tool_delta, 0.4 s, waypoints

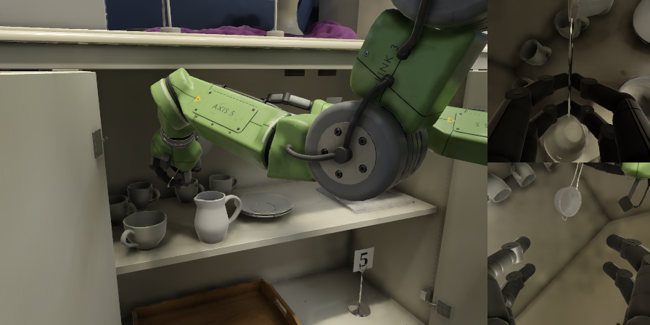R 66 107 737, -81 8 58, -51 -58 -64, 86, tips 19 -51 146, 18 51 147, -18 51 147, -18 -51 147. L -149 221 736, -20 70 69, 90 42 -16, 0, tips 19 7 145, 18 -6 146, -18 -3 145, -18 3 145. Camera 363, 0 25 97, 100 0 0

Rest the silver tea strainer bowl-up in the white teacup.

R500500500500500500501t500500500i500500500m500500500r500500500 L471436525547474503501t499479488i500530481m500523486r501477486
